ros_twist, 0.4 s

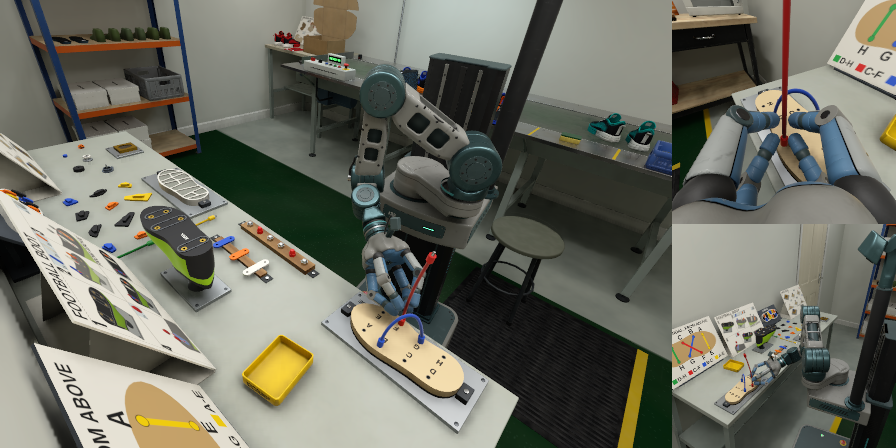R 471 152 80, 59 72 -36, 39 -64 -66, 24, tips 0 -21 157, 21 0 157, 0 22 157, -22 0 158. Base. Camera 982 288 609, -70 -43 -57, -56 82 7

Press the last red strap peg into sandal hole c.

twist: {linear: {x: -0.034, y: -0.046, z: 0.106}, angular: {x: -0.47, y: 0.18, z: 0.05}}
gripper: {position: 0.024}
thumb: {thumb_x: 0.000, thumb_y: 0.000, thumb_z: 0.000}
index: {index_x: 0.000, index_y: 0.000, index_z: 0.000}
middle: {middle_x: 0.000, middle_y: 0.000, middle_z: 0.000}
ring: {ring_x: 0.000, ring_y: 0.000, ring_z: 0.000}
cmd_vel: {linear: {x: 0.000, y: 0.000}, angular: {z: 0.000}}
